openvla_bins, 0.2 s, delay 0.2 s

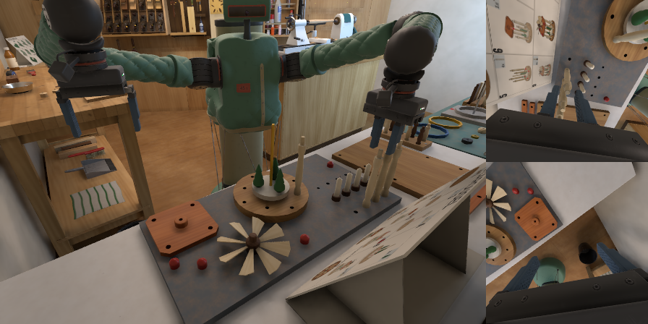R -288 -73 567, 2 86 50, -98 12 -18, 110. L 328 -38 628, 1 86 50, -55 -41 72, 31. Camera 1287, -2 -87 -50

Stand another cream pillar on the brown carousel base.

128 128 128 128 128 128 255 128 129 129 128 128 128 71
